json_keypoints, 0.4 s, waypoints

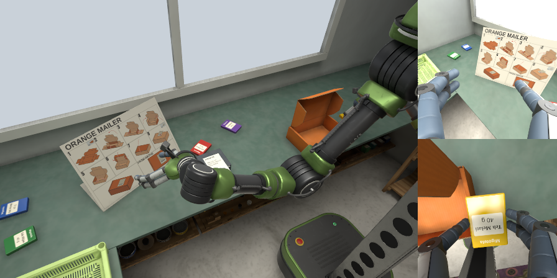R 367 -154 922, 17 -3 -98, -10 -100 1, 61, tips 0 -39 145, 12 39 146, -12 39 146. L 296 833 1102, 65 58 -49, 65 -76 -3, 98, tips 0 58 146, 12 -57 147, -12 -57 147. Base. Camera -227 882 1685, 66 -30 -68, -41 -91 0
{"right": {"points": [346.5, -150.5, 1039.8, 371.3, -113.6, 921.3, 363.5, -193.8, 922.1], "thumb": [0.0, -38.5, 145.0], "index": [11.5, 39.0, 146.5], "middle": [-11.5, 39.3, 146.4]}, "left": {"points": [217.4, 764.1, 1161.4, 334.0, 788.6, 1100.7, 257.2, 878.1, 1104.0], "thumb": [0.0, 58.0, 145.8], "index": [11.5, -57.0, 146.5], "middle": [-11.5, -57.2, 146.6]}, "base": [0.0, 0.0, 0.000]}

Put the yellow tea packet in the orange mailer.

{"right": {"points": [325.9, -51.0, 1031.5, 347.2, -18.2, 913.4, 347.4, -84.1, 913.4], "thumb": [0.0, -28.0, 143.5], "index": [11.5, 28.7, 145.5], "middle": [-11.5, 29.4, 145.5]}, "left": {"points": [216.8, 764.0, 1161.7, 333.5, 788.2, 1100.9, 256.4, 878.2, 1104.2], "thumb": [0.0, 58.3, 145.8], "index": [11.5, -57.6, 146.4], "middle": [-11.5, -57.6, 146.6]}, "base": [0.1, 0.0, 0.000]}
